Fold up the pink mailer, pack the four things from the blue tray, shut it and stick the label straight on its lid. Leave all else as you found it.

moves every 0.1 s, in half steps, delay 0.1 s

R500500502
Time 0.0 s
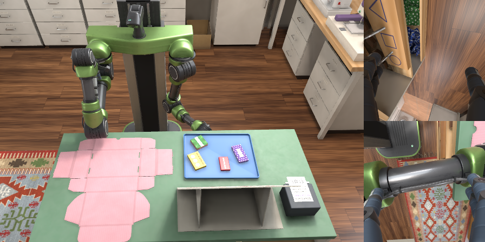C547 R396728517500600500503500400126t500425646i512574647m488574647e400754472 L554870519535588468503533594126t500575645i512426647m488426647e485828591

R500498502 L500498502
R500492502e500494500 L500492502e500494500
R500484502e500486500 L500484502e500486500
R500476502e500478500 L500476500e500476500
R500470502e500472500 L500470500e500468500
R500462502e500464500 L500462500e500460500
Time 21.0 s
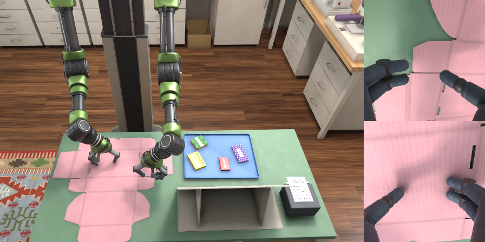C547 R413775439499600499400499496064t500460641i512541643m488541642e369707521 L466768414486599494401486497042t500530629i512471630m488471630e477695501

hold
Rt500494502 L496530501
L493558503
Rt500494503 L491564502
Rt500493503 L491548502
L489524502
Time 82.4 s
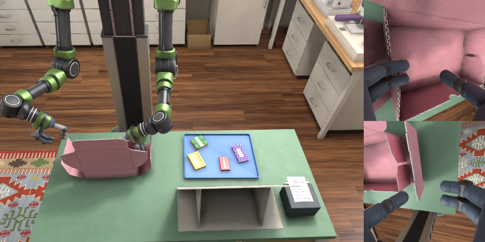C547 R366742443528596492404527496044t500469629i512530631m488530631e354709527 L439760439455587478411455505042t500530630i512471630m488471631e472710536

R439502500 Li500497502
Li500497501
hold
Lm500489503
R498506498500500502500
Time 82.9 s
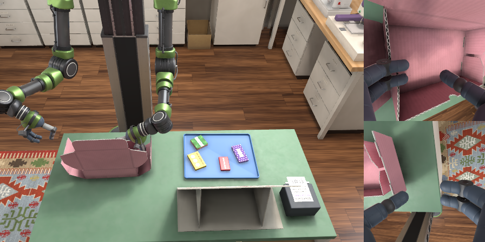C547 R353741443520597489402521504044t500469629i512530631m488530631e351708527 L439760439455587478411455505043t500530630i512471631m488470631e472710536

hold
Rt500508507i500492504m500492504
Lm500490503
Rt500508507i500487498m500492504
Rt500508506i500484493m500495504
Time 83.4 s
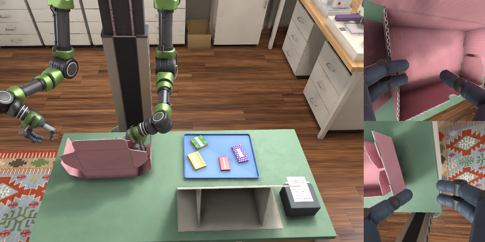C547 R353741443520597489402520504031t500475635i512524634m488524634e351709528 L439760439455587478411455505043t500530630i512471631m488470631e472710536

Rt500509505i500484492m500498504 Li500497500
Rt500509505i500486491m500501504 Lm500491503
Rt500508504i500487490m500504504
Rt500504504i500488489m500505504
Ri500489489m500505504 Li500498501
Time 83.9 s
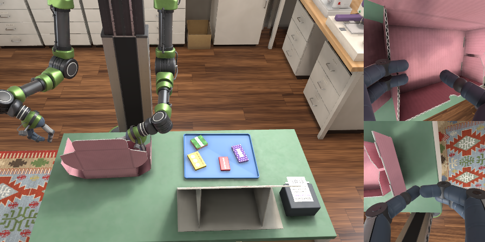C547 R353741443520597489402520504010t500486643i512503622m488523640e352709528 L439760439455587478411455505043t500530630i512470630m488470631e472710536

Ri500490489m500505504
Ri500491490m500505503 Lm500491503
Ri500491492m500505503
Ri500492493 Li500498502
Ri500492493 Lm500492503
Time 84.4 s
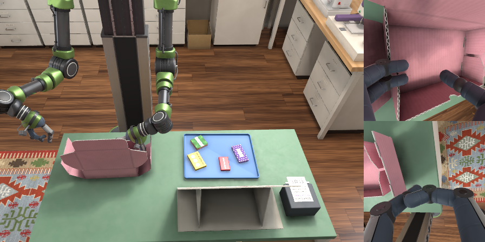C547 R353741443520597489402520504004t500488645i512486605m488532646e352709528 L439760439455587478411455505043t500530630i512470630m488470631e472710536

Ri500493493 Li500498502
hold
R496502499
hold
hold
